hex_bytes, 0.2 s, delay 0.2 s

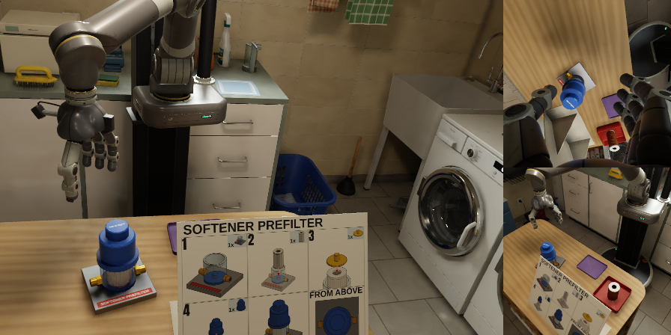R -294 549 850, 0 100 0, 13 0 99, 111, tips 0 -68 176, 30 66 178, 0 67 179, -30 66 178. Camera 814, 6 49 87, 99 -13 0

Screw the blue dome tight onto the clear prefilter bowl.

done
